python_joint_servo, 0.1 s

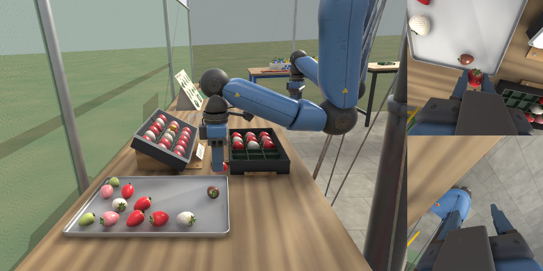R joints 36 -9 123 0 -114 -37, 308 -383 90, -1 0 -100, 1 -100 0, 71. L joints 30 -12 126 -1 -114 3, 311 350 90, -1 1 -100, 54 -84 -1, 32. Torso joints 767. Base. Camera -52 935 421, 54 -77 -34, -83 -55 -5
right.servo_j([0.630, -0.160, 2.155, -0.005, -1.998, -0.637])
right.gripper.move(0.071)
left.servo_j([0.517, -0.205, 2.193, -0.014, -1.990, 0.048])
left.gripper.move(0.032)
torso.move(0.767)
base.move(0.000, 0.000, 0.000)

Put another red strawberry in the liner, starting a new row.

right.servo_j([0.629, -0.159, 2.154, -0.005, -1.998, -0.636])
left.servo_j([0.280, -0.231, 2.218, -0.004, -1.991, 0.280])
left.gripper.move(0.031)
